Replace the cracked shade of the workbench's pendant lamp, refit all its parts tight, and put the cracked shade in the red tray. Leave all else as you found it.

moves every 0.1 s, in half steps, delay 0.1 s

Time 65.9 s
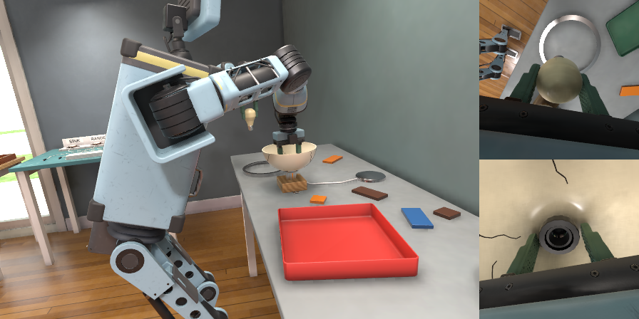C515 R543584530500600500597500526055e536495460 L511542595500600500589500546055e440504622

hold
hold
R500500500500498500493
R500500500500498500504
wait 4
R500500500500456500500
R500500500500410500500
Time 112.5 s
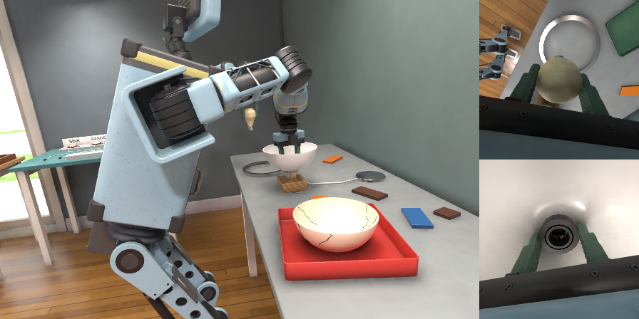C515 R543585529500600500595500531054e537496460 L511542595500600500589500546055e440504622

hold
hold
hold
R500500500500492500500
R500500500501456498500
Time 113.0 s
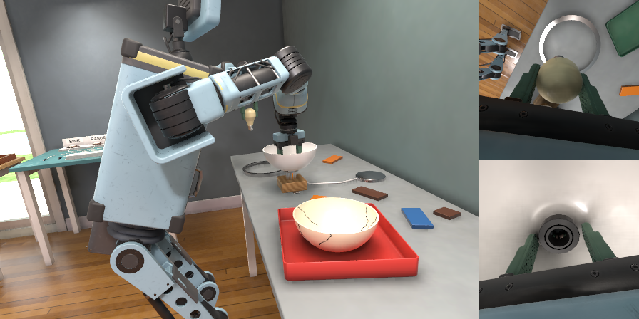C515 R543585529500600500595500531065e537496460 L511542595500600500589500546055e440504622

R500500500501416498500
R500500500500396500500
R503500500498392499500
R502500501500392497500
R500500500500392500500
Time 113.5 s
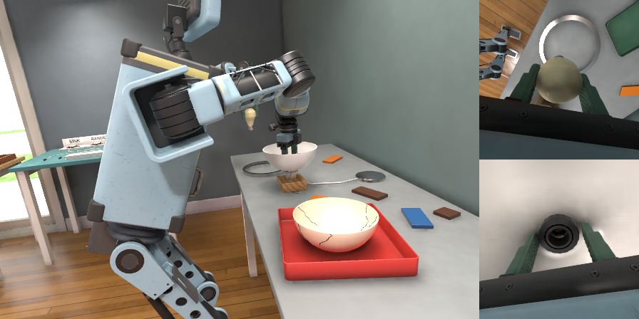C515 R543585529500600500550500587065e539500458 L511542595500600500589500546055e440504622

R498500499500394500500
R501500498500394497500
R500498500500392497500
R500500500500392500500
R500500500500392500500
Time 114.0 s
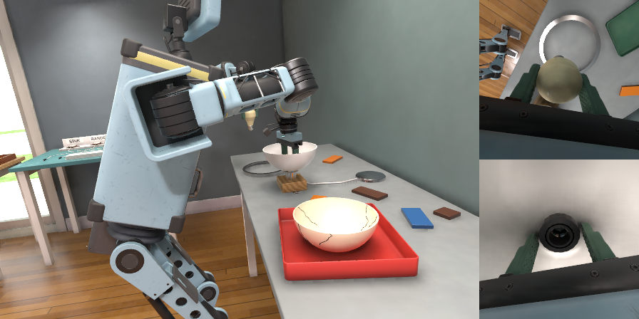C515 R543584529500600500443500582065e541505455 L511542595500600500589500546055e440504622

R500500500498394499500
R500500500498394499500e500504500
R500500500500392500500
R500498500501392498500
R500500500501392498500
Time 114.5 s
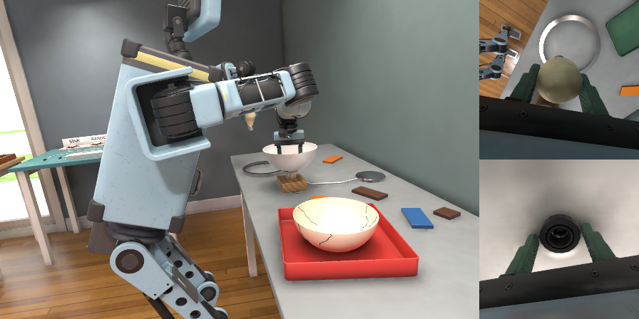C515 R543584530500600500400500496065e541507455 L511542595500600500589500546055e440504622

R501500498498392499500
R500500500498394499500
R500500500500394500500
R500500500500392500500
R500500500498392499500
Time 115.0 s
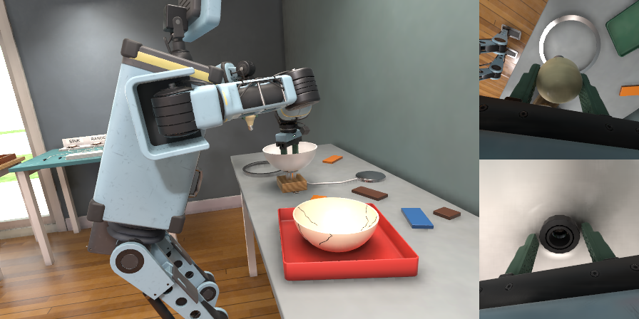C515 R543584529500600501451500413065e542510454 L511542595500600500589500546055e440504622

R500500500498392499500
R500500500500392500500e500500500
R500500500500392500500
R500498500501392498500
R500500500500394500500
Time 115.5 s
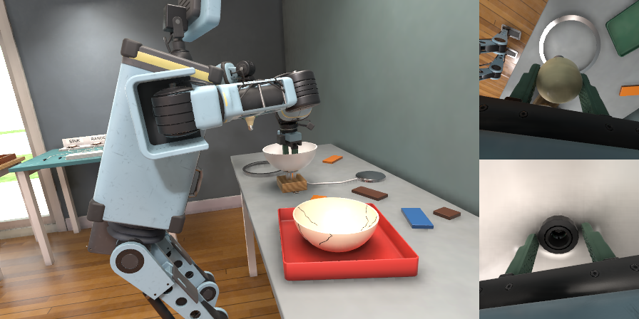C515 R543584530500600500548500412065e542511453 L511542595500600500589500546055e440504622

R501500498498394499500
R500500500498400499500
R500500500500436500500
hold
R500500500
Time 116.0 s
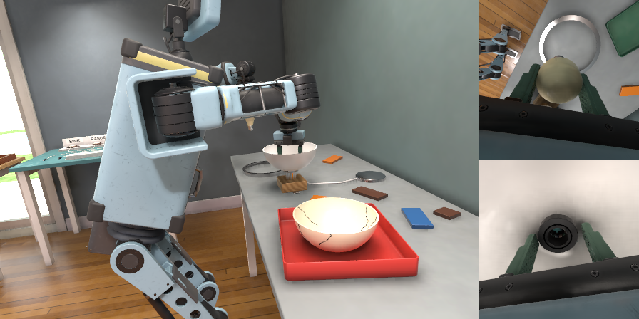C515 R543584529500600500596500472065e542513453 L511542595500600500589500546055e440504622

R500500500500500500485
hold
hold
hold
R503500500500508497500
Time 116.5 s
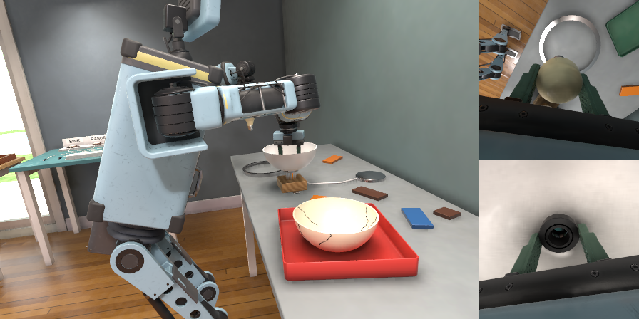C515 R543584530499600501596501473054e542513453 L511542595500600500589500546055e440504622

R503500500500544497494
R503500500500582500500
R503500500500598500500e499490502
R503500500500602500500
R503500500500602500500
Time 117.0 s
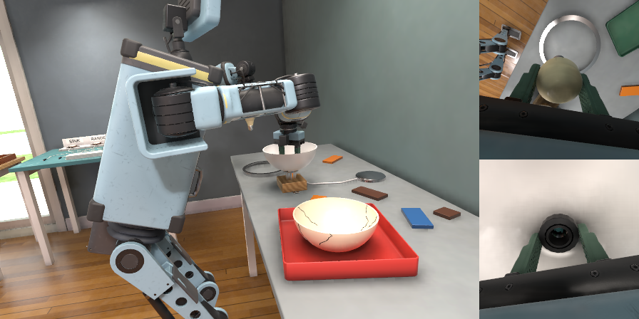C515 R543584530500600501571500430054e542512454 L511542595500600500589500546055e440504622

R503500500500604500500
R503500500502604501500
R503500500502602501500
R503500500502602501500e499488502
R503500500500602500500
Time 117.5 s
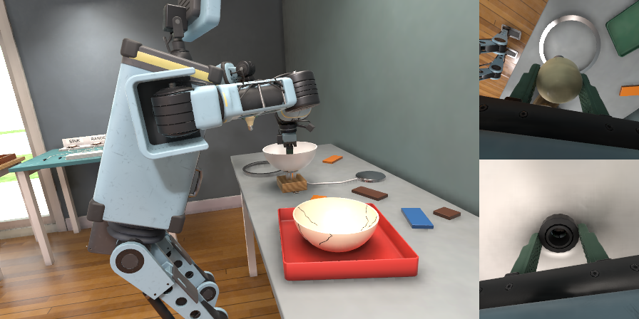C515 R543584530500600500474500403054e542510454 L511542595500600500589500546055e440504622

R503500500500602500500
R503500500500604500500
R503500500500604500500
R503500500502602501500
R501498498502602501500
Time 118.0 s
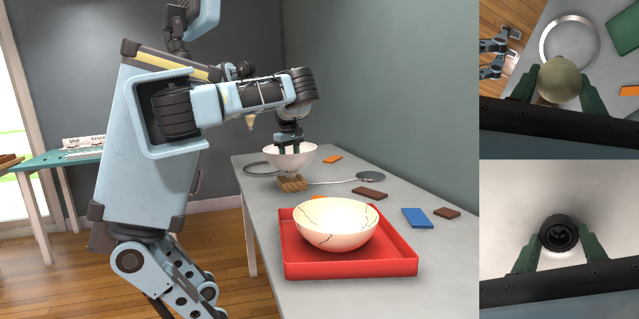C515 R543584530500600500410500457054e541508455 L511542595500600500589500546055e440504622

R501498498502604501500e499484502
R501498498500604503500
R501498498500604503500
R501498498500602503500
R501498498500602503500
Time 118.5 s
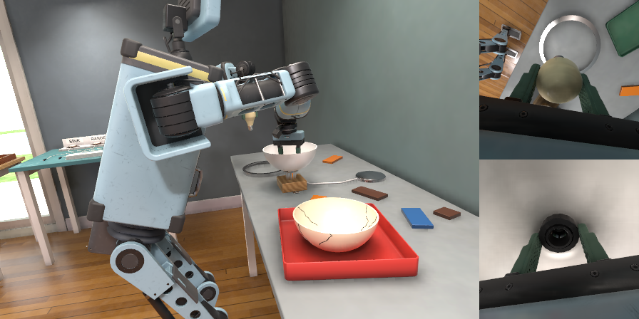C515 R543585530501600500418501557054e541505456 L511542595500600500589500546055e440504622

R501498498503602502500
R500498500503604502500e497482500
R500498500503604502500
R500498500503602502500
R500498500504602501500
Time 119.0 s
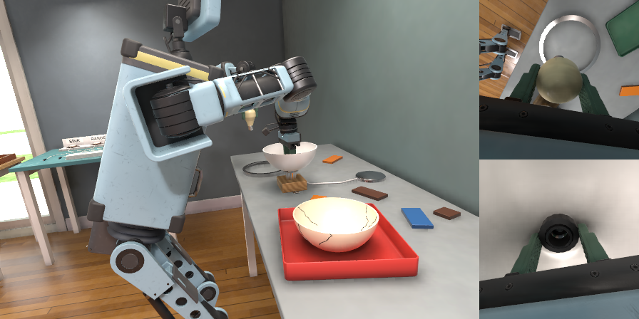C515 R543585529500600499499501600054e539502457 L511542595500600500589500546055e440504622

R500498500503600500500
R502498501503590500500
R502498501502568501500
R500498500502540501500
hold
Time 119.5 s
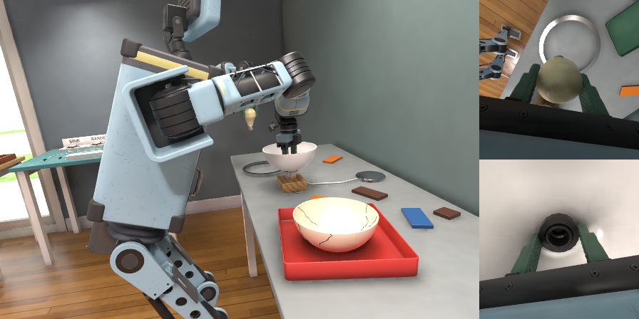C515 R543585529500600500562500578055e539500458 L511542595500600500589500546055e440504622

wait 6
R500496500
hold
hold
R500496500500508500510
hold
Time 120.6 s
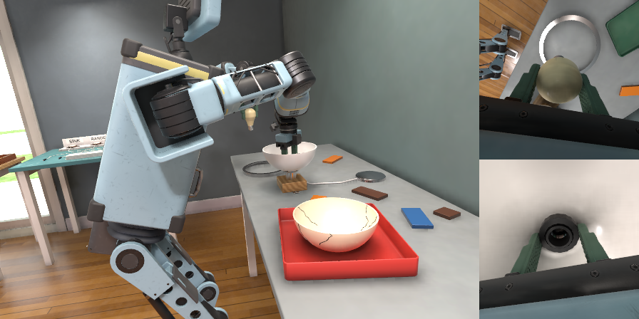C515 R543585529500600500566500575054e539499458 L511542595500600500589500546055e440504622

R500498500
hold
R499490502
R500468500
R498444499
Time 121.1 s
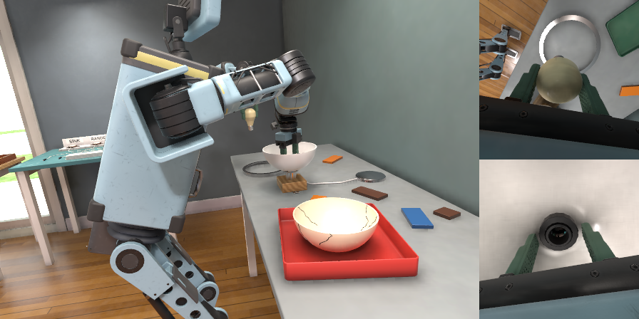C515 R543583530500600500568500573064e539499458 L511542595500600500589500546055e440504622

R500424497
R500412493
R502410484
R502424467500502500476e500444460 Le502500501
R506444442
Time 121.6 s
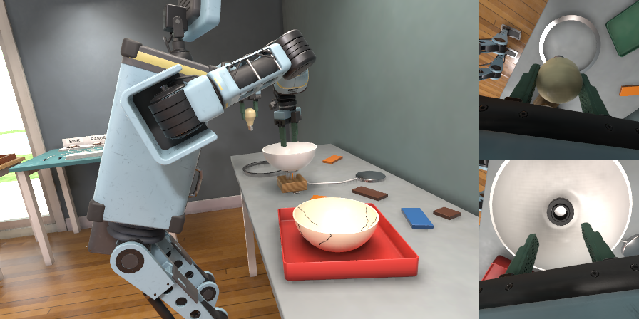C515 R543561527500600501569499573064e538487453 L511542595500600500589500546055e440504622

R507464418 L504500491500496500500
R507482403 L513500472500488500500
R509488394 L524498451502480501500
R509492392 L535500434502472501500
R510492390 L541500421501468498500
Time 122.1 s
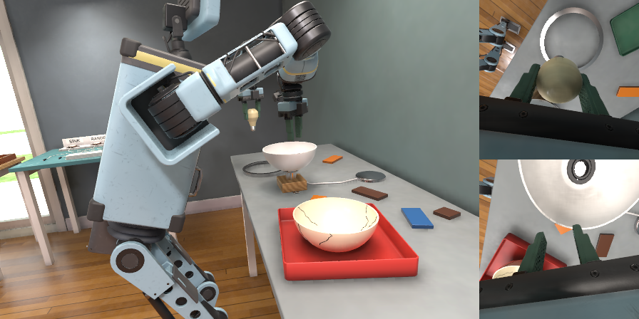C515 R546553500500600501569499572040e542475425 L516542586499600500581500559055e449502621

R510490393500502500500 L543500415500466497500
R509490392 L543502412500464500500
R509490392e481492398 L543502412500464500500e583476469
R509492394e476498402 L543500415500464500500e579474464
R508492399e472504404 L543498415498464499500e576478459
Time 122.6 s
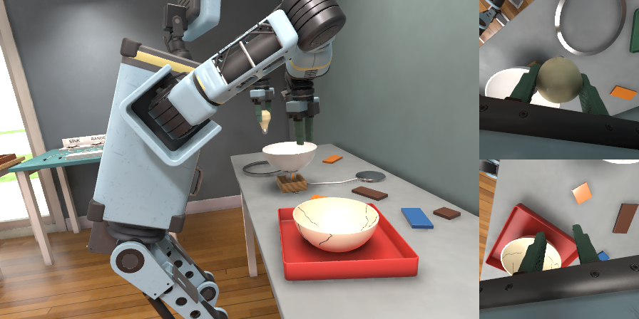C515 R548551470500600501570499571040e538473396 L528543562500600500557500582055e470496613

R506492415 L543500415498464499500e574480455
R505494436 L543500415500464500500
R503498462 L542502417500464500500
R501500486497502500500 L541506418500464500500
L537514430500470500500
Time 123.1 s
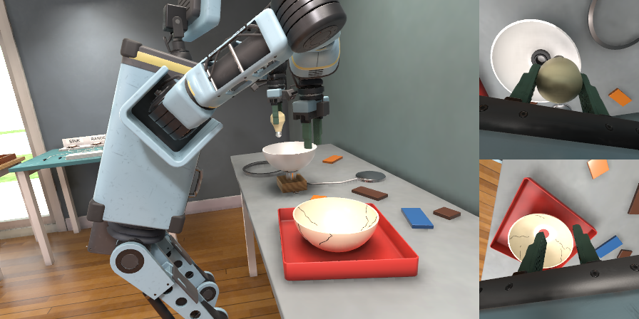C515 R549550455500600501570499571040e533475381 L539543539500600500527500596055e490492599

L528524446501478498500
L518532463500484497500
L511540478498490499500
L507548488500494500500
L502556494e509518494
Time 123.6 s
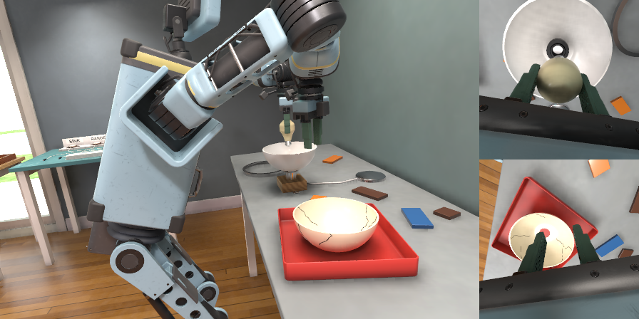C515 R549550455500600500571500571040e533475382 L544553529500600500513500599055e499495591

L500554497
L500546500
R500500500 L499534502
L499514502
L500502500
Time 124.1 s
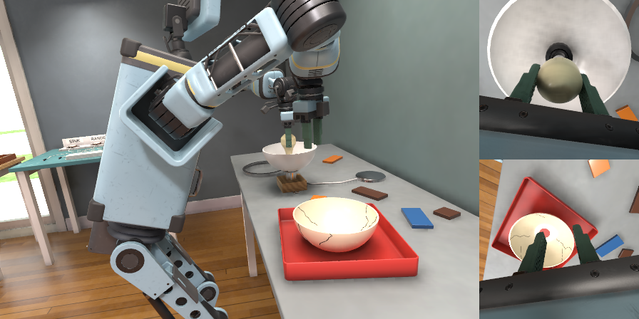C515 R549550456500600500571500571040e533475382 L544563529500600500513500599055e500500591

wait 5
R501502498
hold
R500500500
hold
L500500500
L502508501
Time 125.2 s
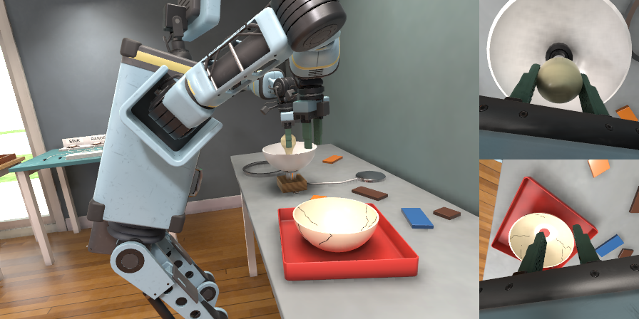C515 R549550455500600500571500571040e533475382 L545563529500600500513500599055e500500591

L502516501
L502520501
L501522498
L500522500
L500520500
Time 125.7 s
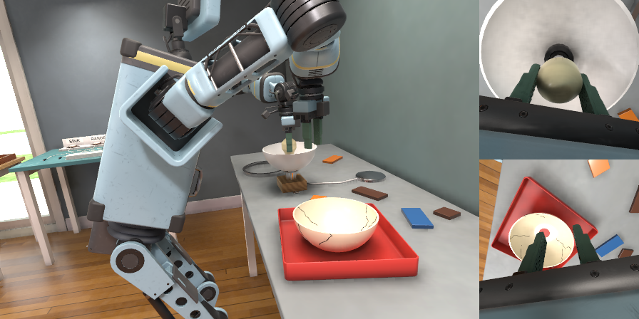C515 R549550455500600500571500571040e533475382 L545568529500600500513500599055e500502591

L500512500
hold
hold
L497502500499542502500
L497504500499584502500
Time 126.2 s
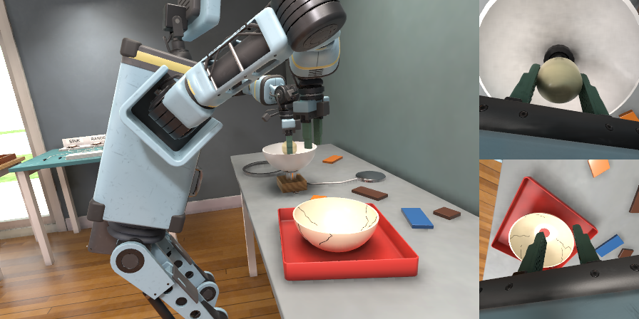C515 R550550455500600500571500571040e533475382 L545570529500600500525500597055e500504591

L497502500497598500500e499502502
L497502500497600500500
L497502500499600502500
L499502502499600502500
L499502502499600502500
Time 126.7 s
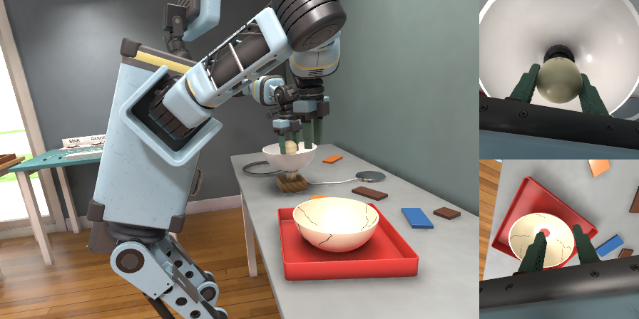C515 R549550455500600500571500571040e533475382 L545570529501600500593499538055e500505591

L499502502499598502500
L499502502499598502500e500500500
L499502502499600502500
L499502502499600502500
L499502502499598502500
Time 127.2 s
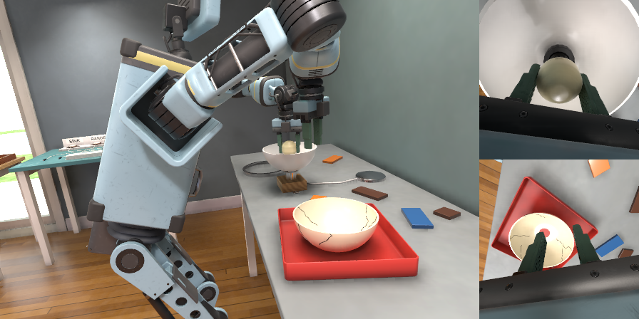C515 R549550455500600500571500571040e533475382 L545570529501600500585499448055e500506592

L500502500500600500500
L502502501500600500500e502500497
L502502501500598500500
L502502501500598500500
L502502501500600500500
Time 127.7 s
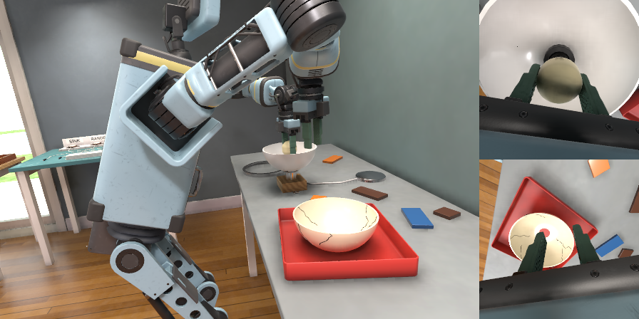C515 R549550455500600500571500571040e533475382 L545570529500600500518500402055e500507592

L500502500500600500500
L500502500500600500500e501498498
L500502500500592500500
L501500498500558500500
hold
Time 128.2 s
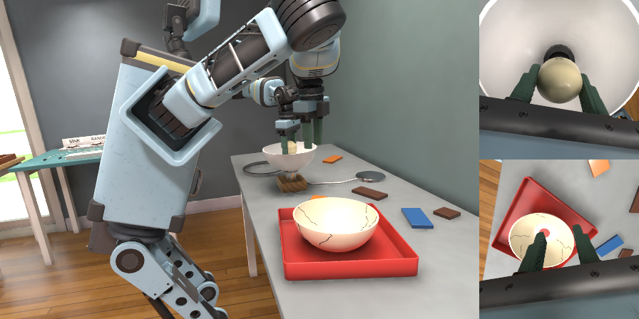C515 R549550455500600500571500571040e533475382 L545570529500600500434500425055e500507592

hold
hold
L501500498500500500511
hold
hold
hold
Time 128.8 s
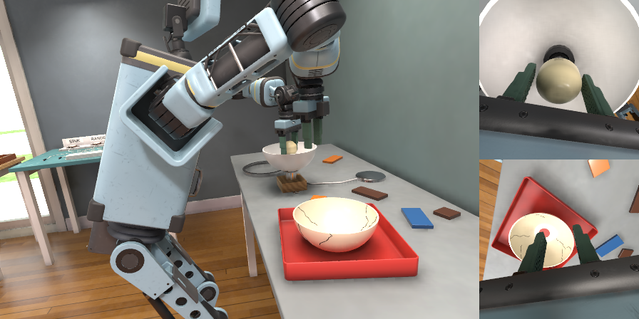C515 R550550455500600500571500571040e533475382 L545570529500600500433501425066e500507591

L499500502500478500500
L499500502500436500500
L500502500500406500500
L500502500500398500500e500494500
L500500500500398500500
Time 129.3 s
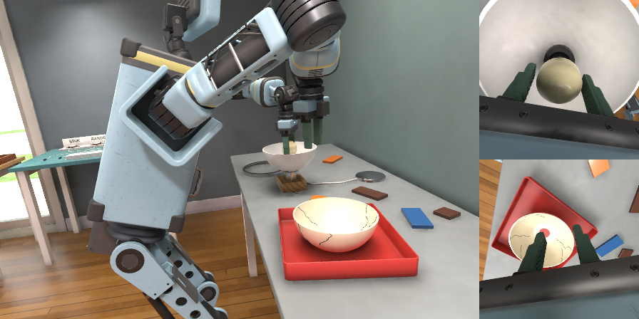C515 R549550455500600500571500571040e533475382 L545571529500600500478500402066e500507592

L500498500500398500500
L500500500500398500500
L500500500502396501500e501494498
L500500500502396501500
L500500500501398498500
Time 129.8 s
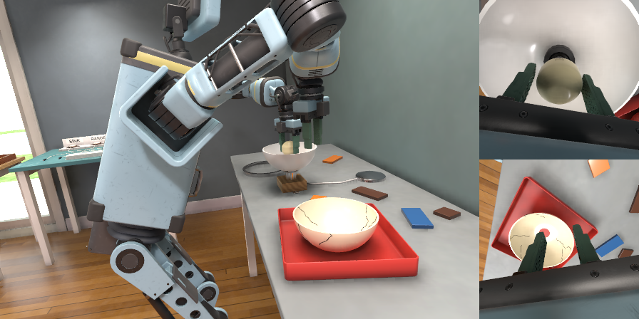C515 R549550455500600500571500571040e533475382 L545570529500600500568500427066e500506591

L500500500500398500500e499494502
L500500500500398500500
L500500500500396500500
L500500500500396500500
L500500500502398501500e501496498
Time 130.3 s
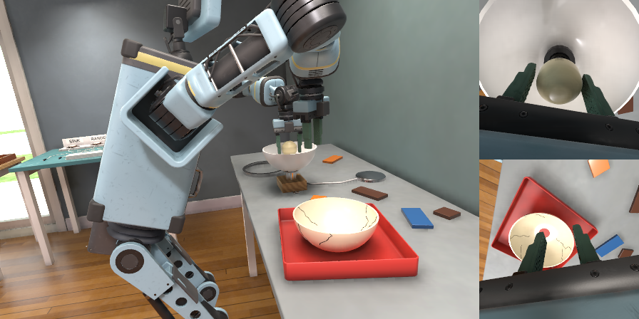C515 R549550455500600500571500571040e533475382 L545571529500600500599500515066e500506592

L500500500502398501500
L500500500501398498500
L500500500501396498500e498490499
L500500500500396500500
L500500500500398500500
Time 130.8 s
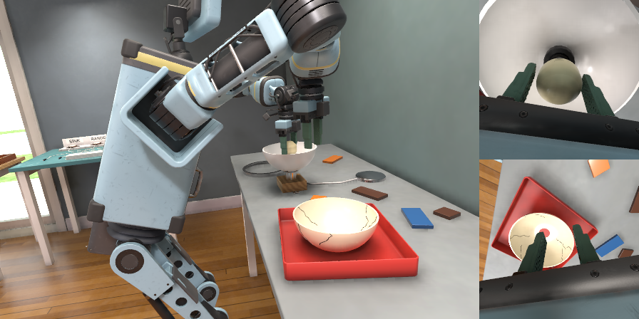C515 R549550455500600500571500571040e533475382 L545571529500600500552500585066e500504591

L500504500502398501500
L500500500502398501500e501492498
L500498500500396500500
L500500500500396500500
L500498500500398500500e500490497
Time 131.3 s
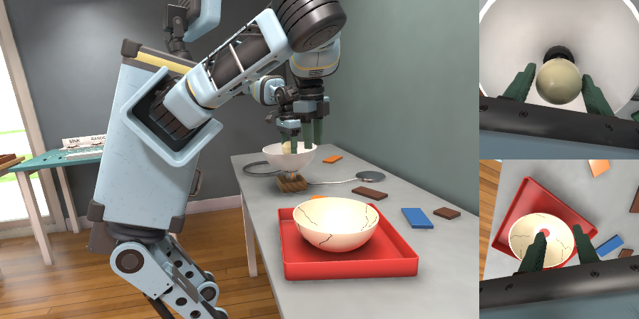C515 R549550455500600500571500571040e533475382 L545571529500600500450500587066e500503591

L500500500502398501500
L500500500502420501500
L498504499500460500500
L500500500
hold
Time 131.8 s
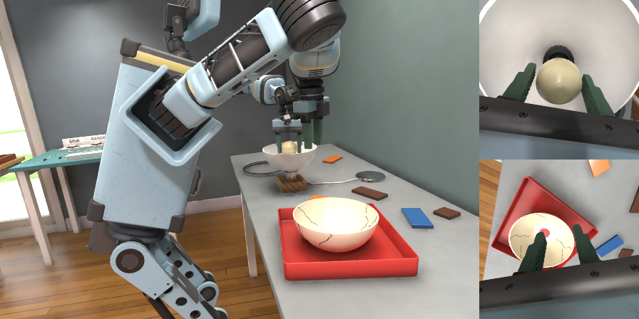C515 R550550455500600500571500571040e533475382 L545571529500600500408500538066e500502591

L500500500500502500485
hold
hold
hold
L500500500500522500500
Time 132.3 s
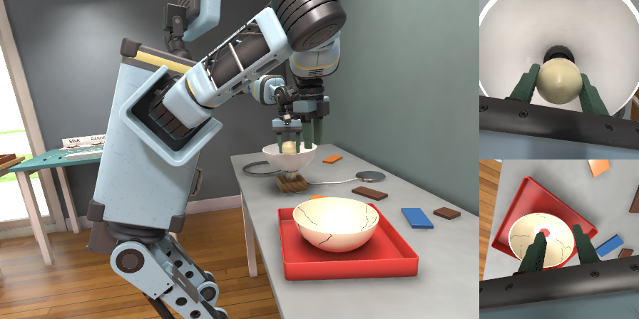C515 R550550455500600500571500571040e533475382 L545571529500600500408500539056e500502591

L500500500500564500500
L500500500500594500500
L500500500500602500500e500500500
L500500500500602500500
L500500500500604500500
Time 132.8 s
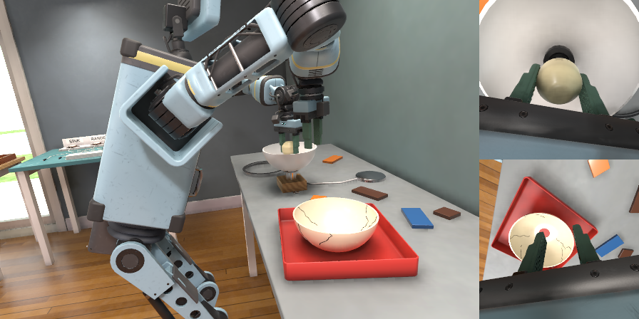C515 R550550455500600500571500571040e533475382 L545571529500600500454500589056e500503591

L500500500499604502500
L500500500499604502500
L500500500497602500500e499500502
L500500500497602500500
L500500500497604500500
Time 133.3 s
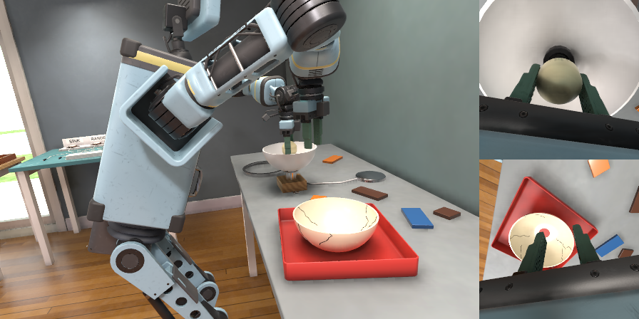C515 R549550455500600500571500571040e533475382 L545571529500600501548499588056e501504591

L500500500497602500500
L500500500497602500500
L500500500499602502500
L500500500499604502500e500500500
L500500500499604502500
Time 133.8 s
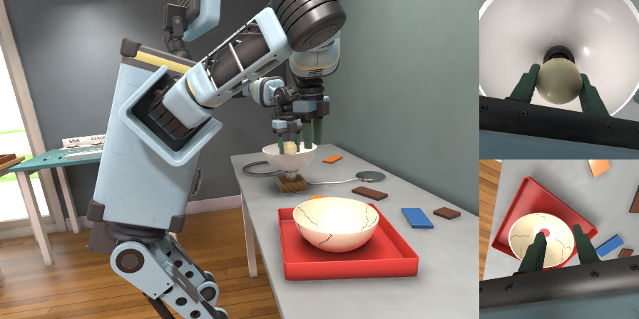C515 R549550455500600500571500571040e533475382 L545571529501600500600499510056e500506592

L500500500499604502500
L500500500499602502500
L500500500500602503500
L500500500502604501500e501496498
L500500500500602500500
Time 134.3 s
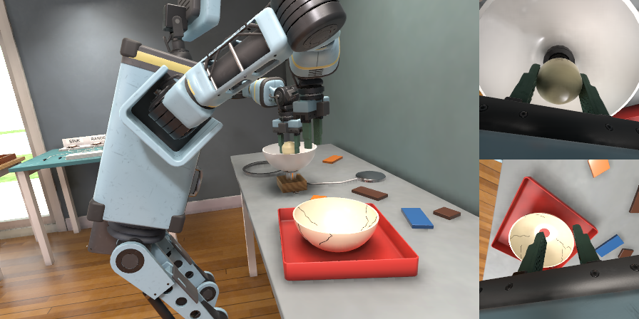C515 R549550455500600500571500571040e533475382 L545571529501600500571499430056e500507592

L500500500500604500500
L500500500500604500500
L500500500500602500500
L500500500500604500500e501498498
L500500500500604500500
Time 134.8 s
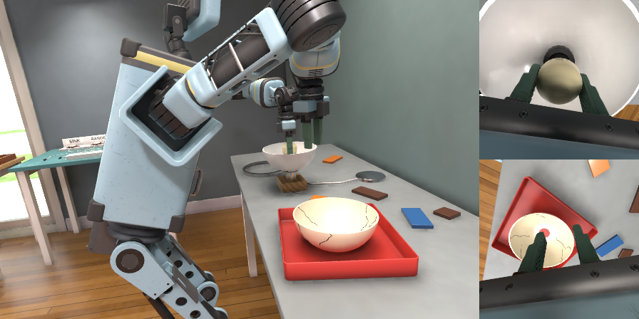C515 R549550455500600500571500571040e533475382 L545571529500600500473500404056e500508592

L500500500500580500500
L500500500500538500500
hold
hold
L500500500500500500510
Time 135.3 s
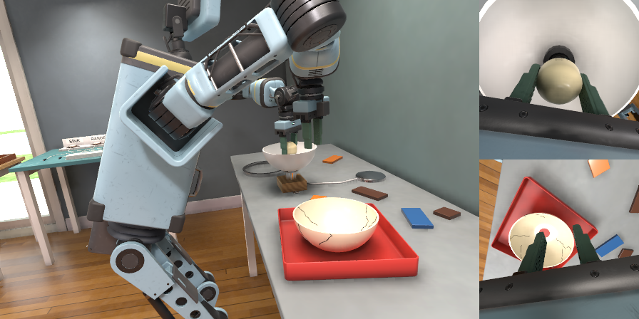C515 R549550455500600500571500571040e533475382 L545571529500600500432500426056e500508592

hold
hold
hold
L500500500500492500500
L500500500500456500500
